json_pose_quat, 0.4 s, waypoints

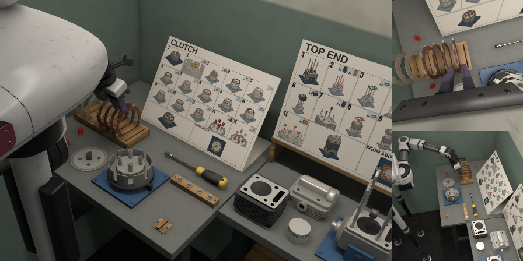R 681 118 938, 38 -8 -92, -19 -98 0, 18. Base. Camera -182 -522 1643, 74 33 -59, 45 -89 6
{"arm": {"position": [0.681, 0.118, 0.938], "rotation": [0.020, 0.976, -0.095, 0.194], "gripper": 0.018}, "base": [0.000, 0.000, 0.000]}

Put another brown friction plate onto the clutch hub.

{"arm": {"position": [0.687, 0.117, 0.926]}}
